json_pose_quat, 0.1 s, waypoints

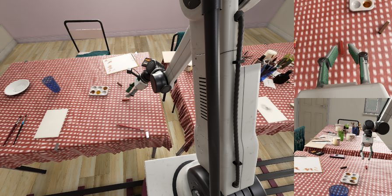R 553 247 62, 2 66 -75, 100 -4 0, 28. Camera 53 190 670, 59 -8 -80, -13 -99 0
{"arm": {"position": [0.553, 0.247, 0.062], "rotation": [0.248, -0.674, -0.647, -0.256], "gripper": 0.028}}

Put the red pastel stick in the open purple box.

{"arm": {"position": [0.544, 0.258, 0.042], "rotation": [0.245, -0.677, -0.645, -0.256]}}
